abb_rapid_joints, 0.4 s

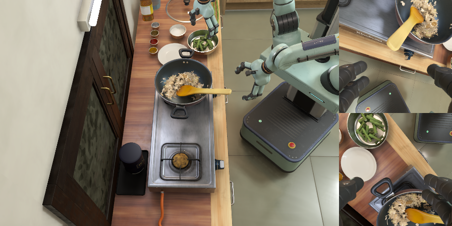R joints -53 -1 -70 98 -47 91 -130, 435 -469 1104, 0 0 -100, 0 100 0, 107, tips 0 -69 177, 15 60 178, -15 60 178. L joints -25 26 10 99 -21 52 91, 541 -101 1072, 16 -43 -89, -40 -85 34, 107, tips 0 69 177, 15 -60 178, -15 -60 178. Torso joints 449. Camera 1370 408 2325, -32 -43 -84, -73 68 -6
T_ROB_R: MoveAbsJ [-53.0,-0.6,-69.8,98.4,-47.4,91.5,-130.2], vmax, fine, tool0;
T_ROB_R: g_MoveTo 106.8;
T_ROB_R: Set_thumb [0.0,-68.9,176.7];
T_ROB_R: Set_index [15.2,60.4,178.1];
T_ROB_R: Set_middle [-15.2,60.4,178.1];
T_ROB_L: MoveAbsJ [-25.0,25.8,10.5,99.4,-20.6,51.9,91.3], vmax, fine, tool0;
T_ROB_L: g_MoveTo 106.6;
T_ROB_L: Set_thumb [0.0,68.7,177.1];
T_ROB_L: Set_index [15.2,-60.4,178.3];
T_ROB_L: Set_middle [-15.2,-60.4,178.3];
Set_torso [449.2];

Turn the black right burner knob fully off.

T_ROB_R: MoveAbsJ [-53.0,-0.7,-69.8,98.4,-47.6,91.5,-130.1], vmax, fine, tool0;
T_ROB_R: g_MoveTo 80.4;
T_ROB_R: Set_thumb [0.0,-54.7,176.6];
T_ROB_R: Set_index [15.2,48.3,177.9];
T_ROB_R: Set_middle [-15.2,48.3,177.9];
T_ROB_L: MoveAbsJ [-14.0,28.1,19.1,115.1,-8.6,17.4,82.7], vmax, fine, tool0;
T_ROB_L: g_MoveTo 77.2;
T_ROB_L: Set_thumb [0.0,54.9,177.1];
T_ROB_L: Set_index [15.2,-42.0,178.3];
T_ROB_L: Set_middle [-15.2,-42.0,178.3];
